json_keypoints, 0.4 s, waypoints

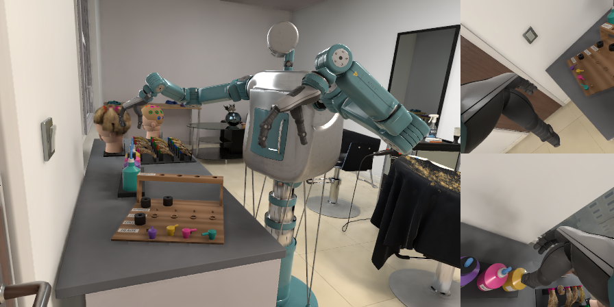R 536 -458 255, 0 -9 -100, 71 -71 6, 59, tips 15 10 125, 23 85 126, 6 83 125. L 438 381 339, 0 0 -100, -97 26 0, 96, tips 15 12 123, 21 -106 124, 4 -106 125. Base. Camera 976 883 476, -58 -78 -24, -81 59 6
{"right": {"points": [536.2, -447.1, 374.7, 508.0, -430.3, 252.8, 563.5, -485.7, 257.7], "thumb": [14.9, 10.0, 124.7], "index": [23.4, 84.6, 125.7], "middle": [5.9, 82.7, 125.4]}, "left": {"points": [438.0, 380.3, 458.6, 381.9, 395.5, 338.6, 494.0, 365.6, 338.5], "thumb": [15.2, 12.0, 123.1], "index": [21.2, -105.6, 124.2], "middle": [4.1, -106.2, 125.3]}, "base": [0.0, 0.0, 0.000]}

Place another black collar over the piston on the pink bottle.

{"right": {"points": [587.4, -293.5, 358.4, 553.2, -293.8, 238.9, 604.3, -332.9, 241.8], "thumb": [14.9, 17.0, 124.8], "index": [23.4, 76.4, 125.8], "middle": [5.9, 75.9, 125.5]}, "left": {"points": [438.2, 380.5, 458.7, 382.1, 395.6, 338.7, 494.2, 365.6, 338.6]}}
